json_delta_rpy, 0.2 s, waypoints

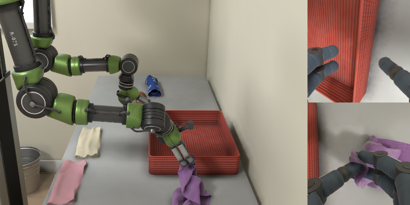R 600 -143 929, 54 -1 -84, -1 -100 0, 0, tips 0 -3 141, 12 7 144, -12 7 144. L 435 209 933, 50 -1 -87, -87 2 -50, 53, tips 0 36 145, 12 -35 146, -12 -34 147. Base. Camera 478 -1270 1587, 0 93 -37, 100 0 0

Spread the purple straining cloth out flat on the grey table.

{"right": {"position": {"x": -11.4, "y": -2.9, "z": 37.8}, "rotation": {"roll": 0.0, "pitch": -4.4, "yaw": 0.0}, "thumb": {"thumb_x": 0.0, "thumb_y": 16.9, "thumb_z": -10.0}, "index": {"index_x": 0.0, "index_y": -15.7, "index_z": -7.3}, "middle": {"middle_x": 0.0, "middle_y": -15.9, "middle_z": -8.0}}, "left": {"position": {"x": 0.1, "y": 0.1, "z": 0.0}, "thumb": {"thumb_x": 0.0, "thumb_y": 0.3, "thumb_z": 0.0}, "index": {"index_x": 0.0, "index_y": 0.0, "index_z": 0.1}, "middle": {"middle_x": 0.0, "middle_y": -0.1, "middle_z": 0.1}}, "base": {"forward": 0.1, "left": 0.0, "turn_left": 0.0}}
